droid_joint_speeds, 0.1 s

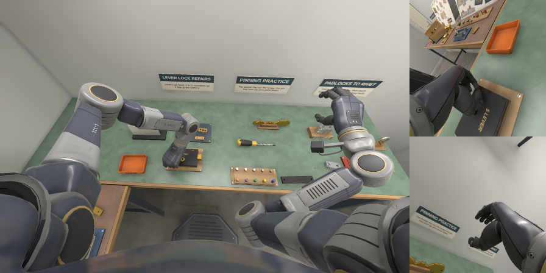R joints -38 17 89 123 50 -66 -53, 479 -358 354, 77 -4 -64, 64 -3 77, 50, tips 15 14 124, 21 79 126, 4 79 125, -12 80 122, -28 82 109. L joints 12 73 -129 64 -78 84 14, 388 170 33, 0 0 -100, 79 -61 0, 0, tips 18 -36 106, 19 -55 108, 7 -44 67, -10 -41 60, -21 -40 54. Torso joints 773. Base. Head 3 58. Camera 102 4 740, 53 3 -85, 5 -100 0

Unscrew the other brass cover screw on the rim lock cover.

[-0.01, 0.00, 0.00, 0.00, -0.01, 0.00, 0.00, 0.48, 0.000, 0.000, 0.000, 0.000, 0.000, 0.000, 0.000, 0.000, 0.000, 0.000, 0.000, 0.000, 0.000, 0.000, 0.000, 0.06, -0.04, 0.07, -0.08, 0.12, 0.03, 0.16, 1.00, 0.000, 0.000, 0.000, 0.000, 0.000, 0.000, 0.000, -0.010, -0.009, -0.010, -0.008, -0.021, 0.000, 0.000, 0.000, 0.000, 0.000, 0.000, 0.00, 0.00, 0.00]
